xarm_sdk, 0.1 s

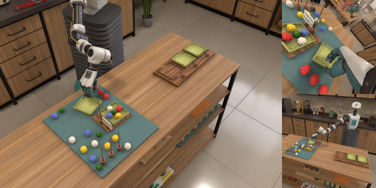R 452 -698 59, 0 0 -100, 2 -100 0, 20, tips 15 29 124, 24 64 125, 6 64 125, -10 40 66, -21 39 59. Base. Camera 1173 -1496 1095, -33 63 -71, 89 46 0
arm.set_servo_cartesian([452.1, -697.9, 59.1, -179.9, -0.3, 1.2])
arm.set_gripper_position(174)
arm.move_thumb(15.5, 29.4, 124.1)
arm.move_index(23.9, 63.8, 124.8)
arm.move_middle(6.5, 64.2, 125.0)
arm.move_ring(-9.8, 39.8, 66.1)
arm.move_little(-21.0, 38.5, 59.0)
base.move(0.0, 0.0, 0.0)

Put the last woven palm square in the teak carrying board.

arm.set_servo_cartesian([451.9, -697.8, 53.5, -179.9, -0.2, 1.2])
arm.set_gripper_position(156)
arm.move_thumb(15.4, 31.4, 124.1)
arm.move_index(23.9, 62.2, 124.8)
arm.move_middle(6.5, 61.7, 125.1)
arm.move_ring(-9.9, 39.7, 66.1)
arm.move_little(-21.1, 38.8, 58.2)
base.move(0.0, -0.1, 0.0)
